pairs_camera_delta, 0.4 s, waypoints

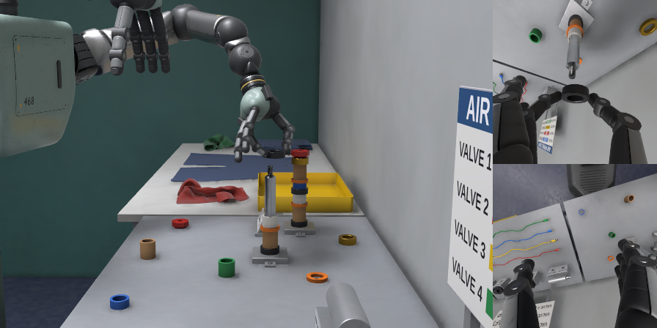R -176 -160 940, 0 98 18, 21 -17 96, 126, tips 0 -75 145, 23 74 147, 0 74 147, -23 74 147. L 61 -32 1285, 28 90 -35, 88 -9 46, 39, tips 0 29 145, 23 -80 144, 0 -27 146, -23 -82 143. Base. Camera 445, 0 -98 -18

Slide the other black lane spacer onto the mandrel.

R: position x=+1 y=+0 z=+0 | L: position x=-10 y=+1 z=+6 rotation rx=+0.0 ry=+0.1 rz=+0.3 grip=-14 thumb thumb_x=+0 thumb_y=-3 thumb_z=-1 index index_x=+0 index_y=-5 index_z=-3 middle middle_x=+0 middle_y=+6 middle_z=-1 ring ring_x=+0 ring_y=-3 ring_z=-2 | base forward=+0 left=+0 turn_left=+0.0
